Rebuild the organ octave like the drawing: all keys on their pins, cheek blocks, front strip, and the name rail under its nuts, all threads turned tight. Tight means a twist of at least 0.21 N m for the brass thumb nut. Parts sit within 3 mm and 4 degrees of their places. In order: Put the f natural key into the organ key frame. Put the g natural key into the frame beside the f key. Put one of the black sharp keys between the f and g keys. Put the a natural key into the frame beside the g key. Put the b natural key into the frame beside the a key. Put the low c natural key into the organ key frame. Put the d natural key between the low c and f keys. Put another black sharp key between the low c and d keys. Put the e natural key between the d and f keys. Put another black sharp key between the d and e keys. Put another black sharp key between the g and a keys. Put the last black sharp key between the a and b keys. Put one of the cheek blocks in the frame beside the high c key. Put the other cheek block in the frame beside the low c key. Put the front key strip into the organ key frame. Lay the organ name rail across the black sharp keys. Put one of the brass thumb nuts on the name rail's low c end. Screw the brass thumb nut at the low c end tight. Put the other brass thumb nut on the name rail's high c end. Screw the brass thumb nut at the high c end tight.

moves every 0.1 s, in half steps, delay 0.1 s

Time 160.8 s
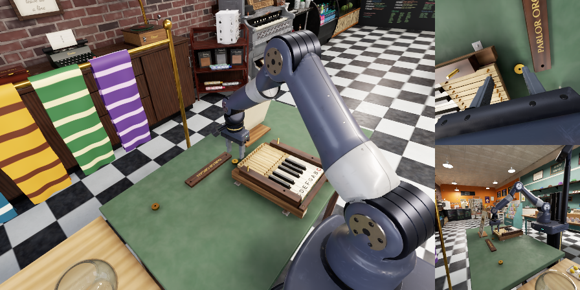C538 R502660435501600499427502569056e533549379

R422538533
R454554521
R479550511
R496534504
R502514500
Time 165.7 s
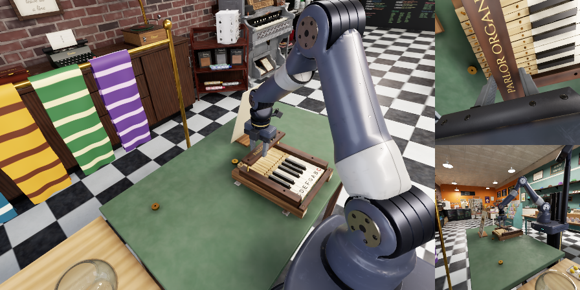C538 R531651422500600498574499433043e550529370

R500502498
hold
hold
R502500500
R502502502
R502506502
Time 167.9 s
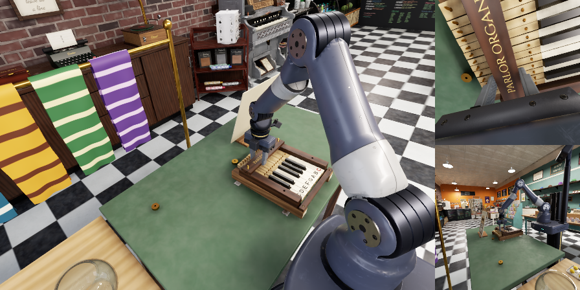C538 R531661422500600499574499433049e549534375

R500496500
R502482498
R498462498500498500491
R484436493500492500500
R465422486500482500500
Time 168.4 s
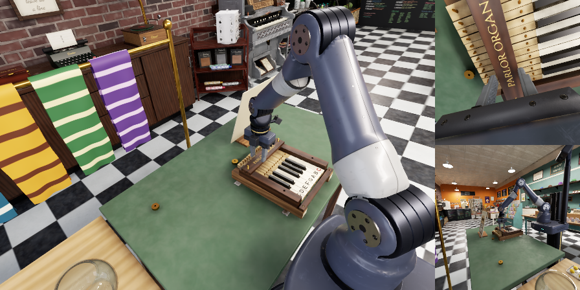C538 R529653422500600499575499434040e549530371

R432456471500468500500
R400500461500456500500
R387526456500450500500
R387532456500448502500
R387532456500448502500
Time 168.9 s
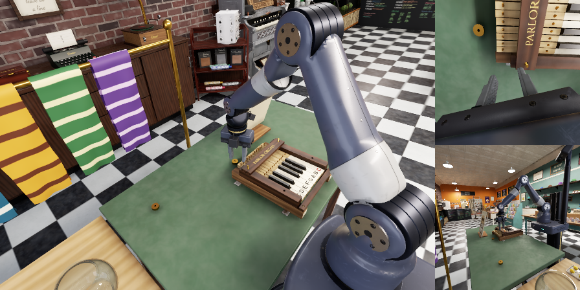C538 R504651412501600499595499469040e536531365

R387530456500450502500
R389530454500450502500
R389532454500450500500
R389530456500450500500
R387530456500450502500
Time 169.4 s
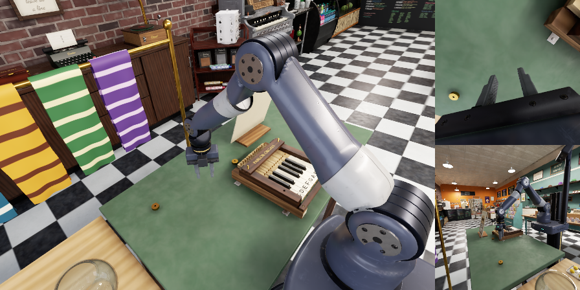C538 R472660400501600499598499518040e517542361

R389530456500450502500
R389530456500450502500
R395528459500452502500
R400526461500454502500
R414522466500460502500
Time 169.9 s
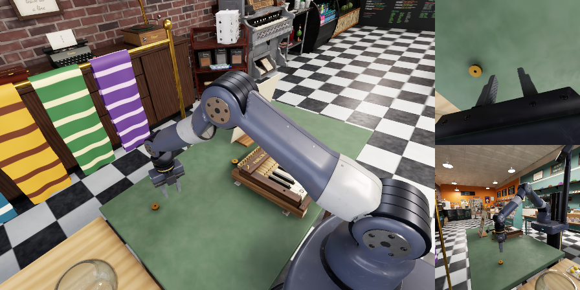C538 R442669389501600499580500560040e500559355

R432518473500468500500
R457512483500480500500
R477506490500488502500
R490500495
hold
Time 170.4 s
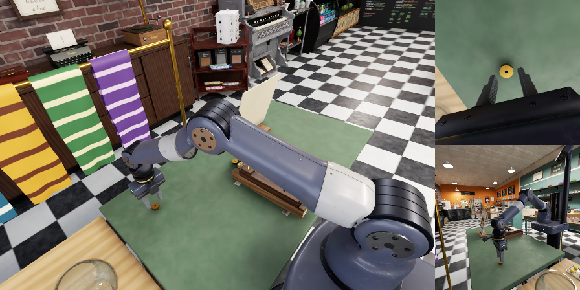C538 R431672384501600499567500574040e495568352

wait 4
R502498502
hold
hold
hold
R502514502
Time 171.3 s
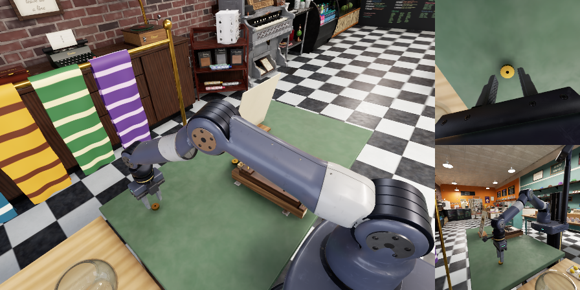C538 R431672384501600499568500574040e495569352

R502530502
R502534502
R502528500500500500475
R502514500
hold
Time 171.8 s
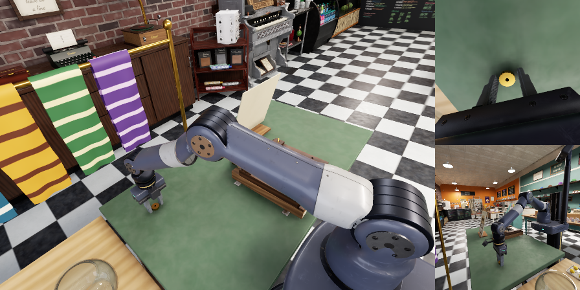C538 R430680385501600499568500574029e493574353

hold
hold
hold
R502494500
R502480500
R504462500500498500500
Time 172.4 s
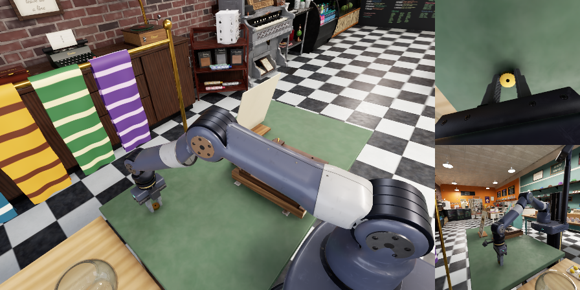C538 R430678385501600499568500574027e494573353

R514434503500490500500
R530414508500476500500
R565422518500448500500
R598448527500424500500
R612464532500412500500
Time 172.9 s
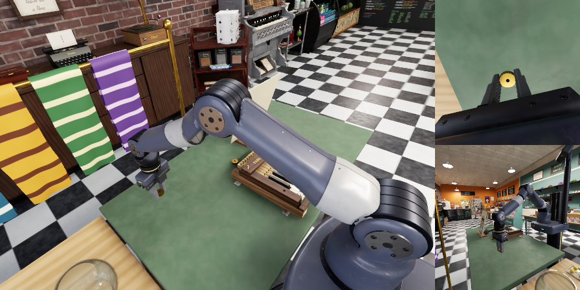C538 R444661388500600499536500593027e503553353

R616468534500406500500
R618468534500402500500
R616468532500404498500
R616468532500404498500
R618468534500404500500
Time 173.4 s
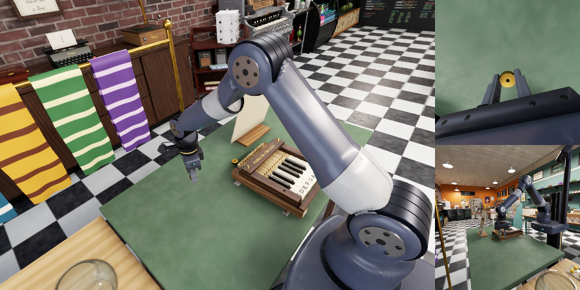C538 R475652398500600499448501586027e521535357

R616470532500406500500
R616470532502404498500
R614470532502406498500
R606472529500412500500
R594478526500420500500
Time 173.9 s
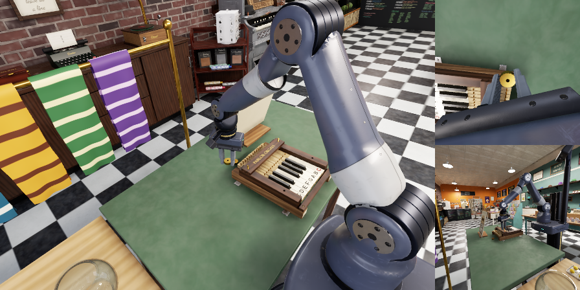C538 R506644407500600499401500515027e540525359

R581488523500432498500
R555518516500452498500
R534542508500472500500
R516544503500488500500
R506530500
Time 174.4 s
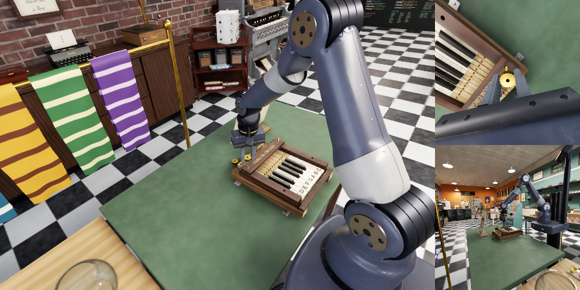C538 R519650410500600499403500476027e545526363

R502514500
hold
R500498498
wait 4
R500500498
hold
hold
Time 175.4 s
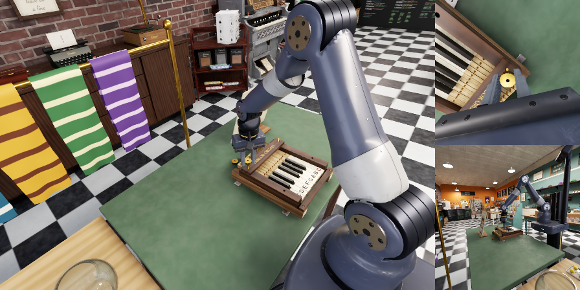C538 R519652410501600499403500476027e544527364

R500498500
hold
R502500498
R502504496
R502508498
R502510500
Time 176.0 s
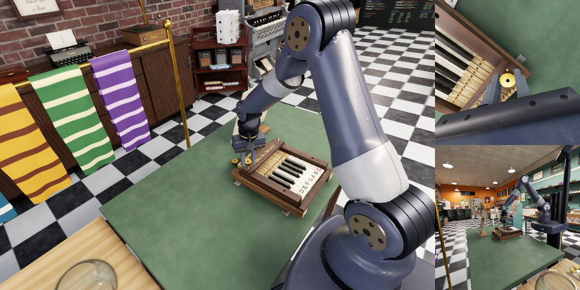C538 R519653410501600499403500476027e544527365

R502510500
R502510498
R502510498
R502512500
R500508500
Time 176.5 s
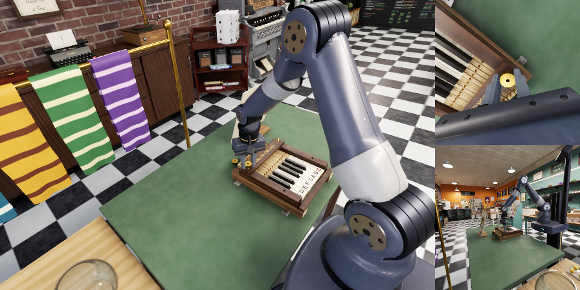C538 R519656410501600498403500476027e543529367

R500506500502498500500
hold
hold
R502500500500528500500
R502500500500558500500
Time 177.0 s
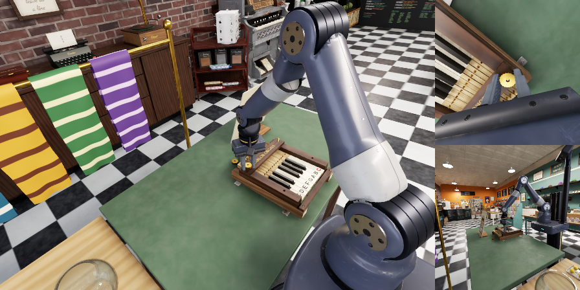C538 R519657410501600499401500483027e543529367

R502500500500586500500
R502500500500608500500
R502500500500618500500
R502500500500618500500
R502500500500616500500
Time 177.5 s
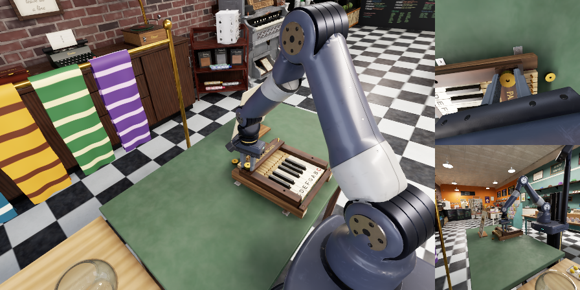C538 R519657410500600499430501572027e543529367

R504500500500618500500
R504500500500616500500
R504500498500618500500
R504500498500618500500
R504500498500618500500
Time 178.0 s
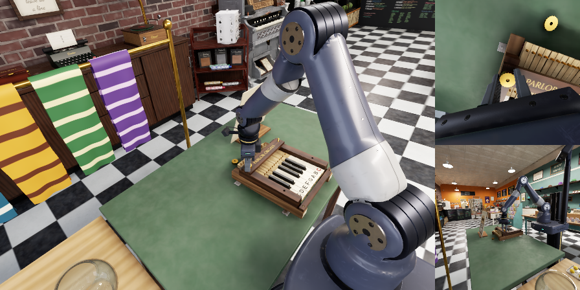C538 R519657410500600499534501594027e543529367

R504500496500618500500
R504500496500618500500
R504500496498620500500
R504500496498618500500
R502500496500618500500
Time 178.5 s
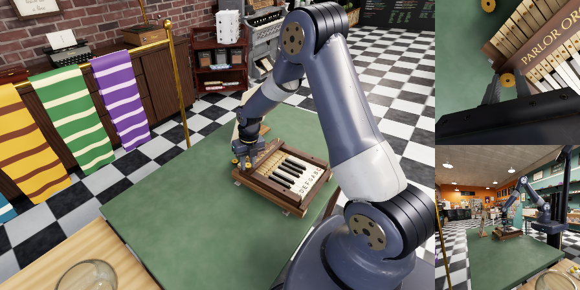C538 R519657411500600499599500511027e543529367

R502500496500616500500
R502500496498616500500
R500502496498618500500
R500502496500616500500
R500502496500616500500
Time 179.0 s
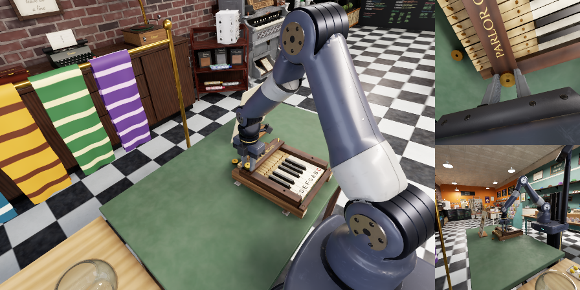C538 R520657410501600499554499416027e543529367

R500502496500616500500
R500502498500618500500
R498502498500618500500
R498502498500616500500
R498502498500594500500
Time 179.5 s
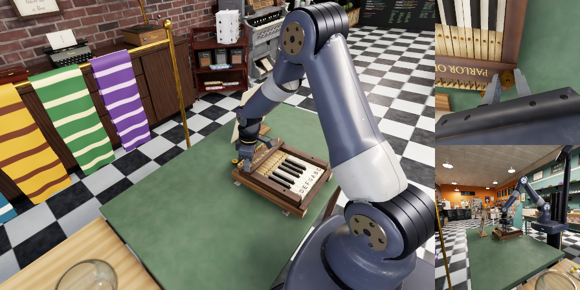C538 R520657410501600499449499414027e543529367

R500502500500570500500
R500500500500540500500
hold
hold
hold
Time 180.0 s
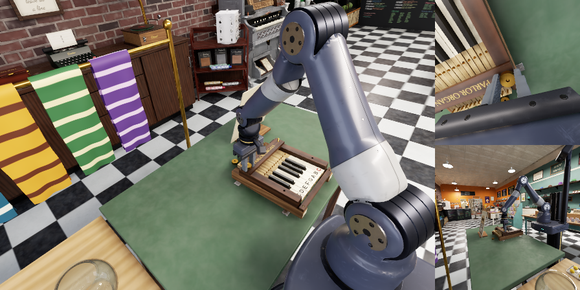C538 R520657410501600499424500436027e543529367

R500502500500472500510
R500502500500442500508
R500500500500412500500
R500498500500392502500
R502498498500384502500
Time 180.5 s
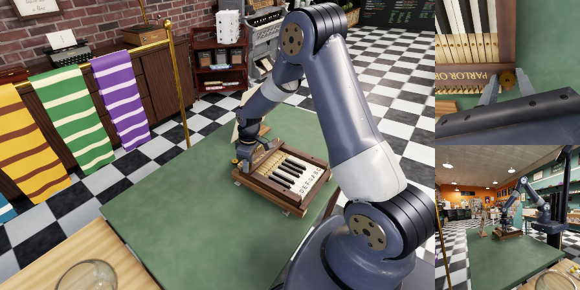C538 R519657410500600499475499403035e543530367

R502500498500382500500
R502500498500382500500
R500498500500382500500
R502498500500382500500
R500500498500384500500
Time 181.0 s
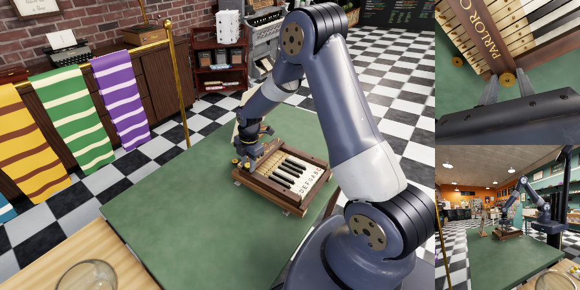C538 R519657410501600499576499435035e543530367

R502500498500380500500
R502498498500382500500
R502498500500382500500
R500500500500382500500
R500500500500382500500
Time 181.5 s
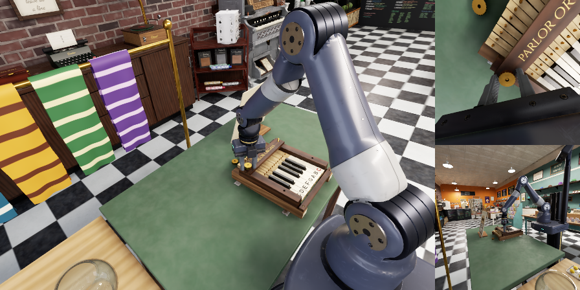C538 R519658410501600499591500541035e543530367

R500498498500382500500
R502498498500380500500
R502498498500382500500
R502500500500382500500
R500500500500382500500
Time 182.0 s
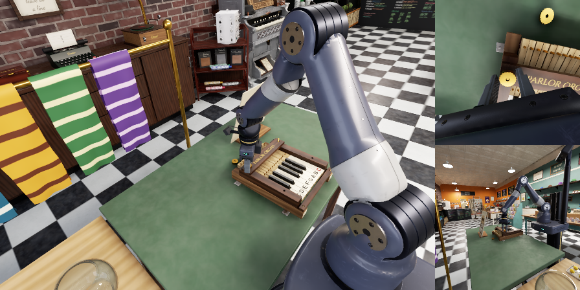C538 R519657410500600499503501600035e543529367

R500500500500382500500
R502498498500386500500
R502498498500402500500
R502498498500432500483
R500500500500488500500
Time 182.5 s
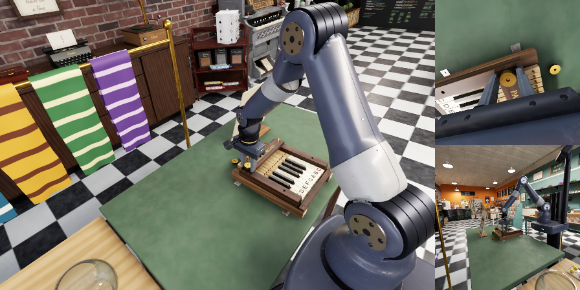C538 R519657410500600499421501562033e543529367

R500500500500544500500
R502500498500584500500
R502500498500606500500
R502500498500616500500
R502500498500618500500
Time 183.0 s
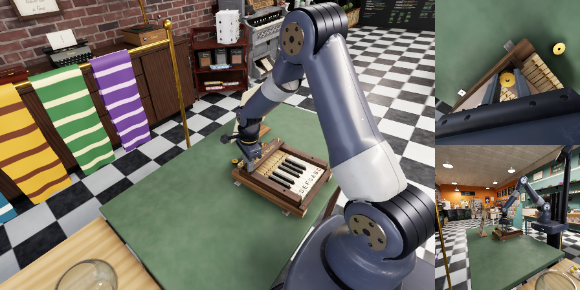C538 R519657410500600499486501599027e543530367

R502500498500618500500
R502500498500618500500
R502500498500618500500
R502500498500620500500
R502500498500620500500
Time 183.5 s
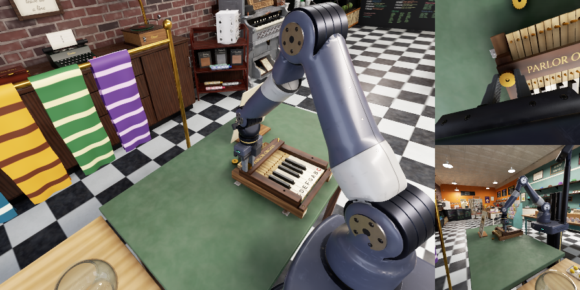C538 R519658410500600499583500555027e543530367

R502500498500618500500
R502500498500620500500
R502500498500618500500
R502500498500620500500
R502500498500618500500
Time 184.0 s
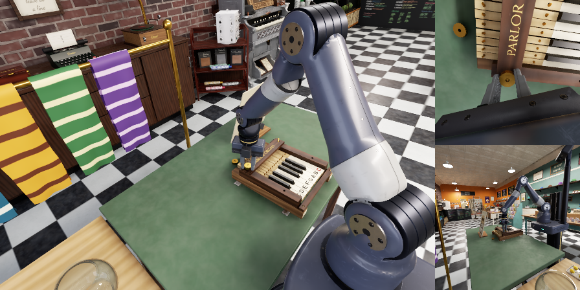C538 R519658410500600499586499449027e543530367

R502500498500618500500
R502500498500616500500
R502500498500616500500
R502500498500618500500
R502500498500618500500
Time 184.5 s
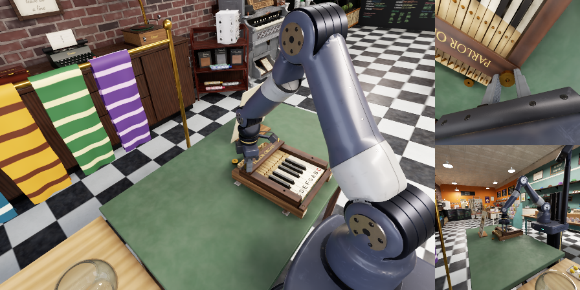C538 R519658410500600499491499400027e543530367

R502500498500614500500
R502500498500594500500
R502500498500572500500
R502500498500540500500
R502500498500514500500
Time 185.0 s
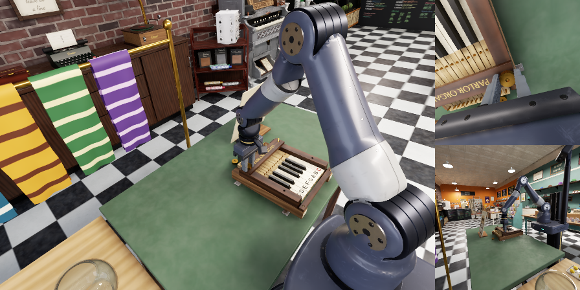C538 R519658410500600499424500435027e543530367

R502500498500502500500
hold
R502500498500494500510
R502500498500472500508
R502500498500442500500
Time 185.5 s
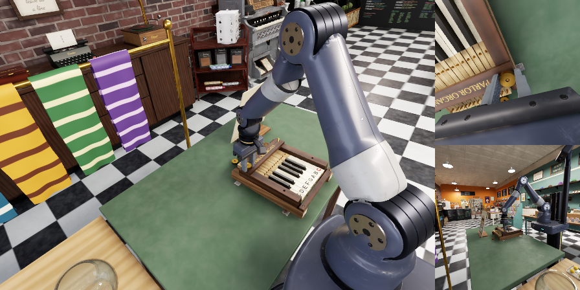C538 R519658410501600499429500429035e543530367

R500498500500414500500
R500498500500392500500
R500498500500386500500
R500498500500384500500
R500500500500382500500
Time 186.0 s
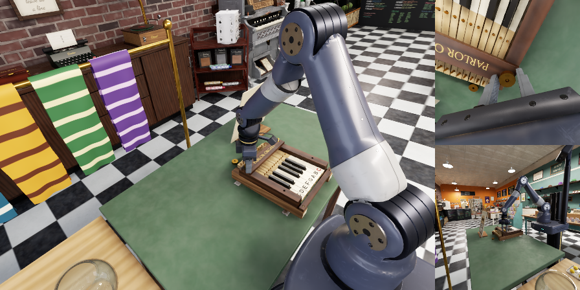C538 R519658410501600499519499402035e542530367

R502500498500380502500
R502498498500384502500
R502498500500382500500
R500500500500380500500
R500500498500380500500
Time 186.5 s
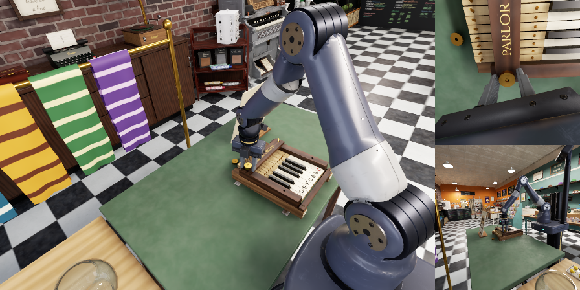C538 R519658410500600499597500475035e543530367

R502498498500382500500
R502498500500382500500
R502498500500384500500
R500500498500384500500
R500500498500382500500
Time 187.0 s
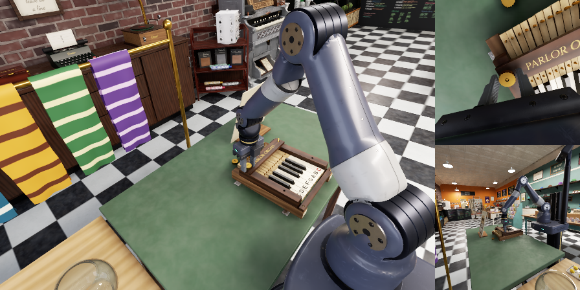C538 R519658410500600499564501577035e543530367

R502498500500382500500
R502498500500382500500
R500498498500382500500
R500500498500382500500
R502500500500386500500
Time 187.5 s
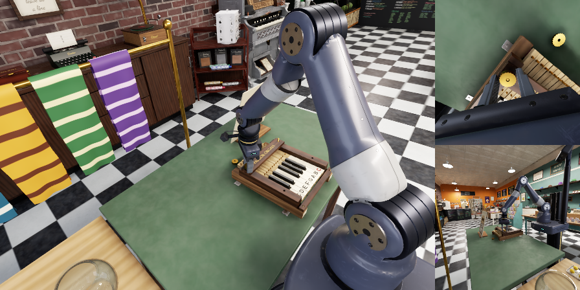C538 R519658410501600499459501591035e542530367

R502500500500404500500
R502498498500432500483
R500498498500490500500
R500498500500542500500
R502500498500584500500
